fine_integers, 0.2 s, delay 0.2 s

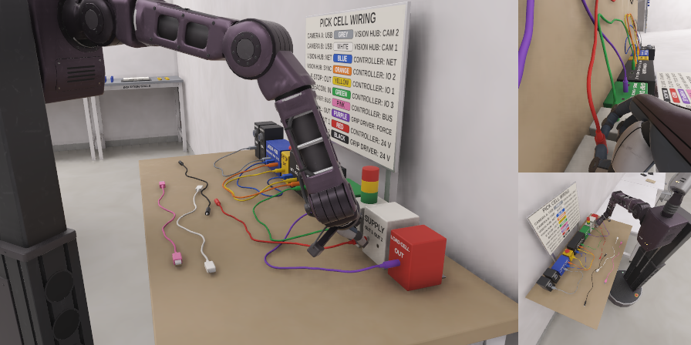R 208 -608 38, 50 -48 -72, 70 72 0, 3, tips 15 27 90, 18 46 92, 6 38 53, -9 36 47, -18 35 42. Base. Camera -541 -796 417, 84 46 -30, 47 -88 -2
20840,-60786,3778,9083,22278,-3621,258,1467,2663,9010,1809,4587,9212,573,3776,5280,-852,3586,4675,-1833,3542,4235,0,0,0

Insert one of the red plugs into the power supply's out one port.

21313,-61197,3757,8988,22300,-3539,0,1736,4761,7820,1989,2714,7707,574,3780,5295,-859,3588,4673,-1802,3543,4230,10,1,3
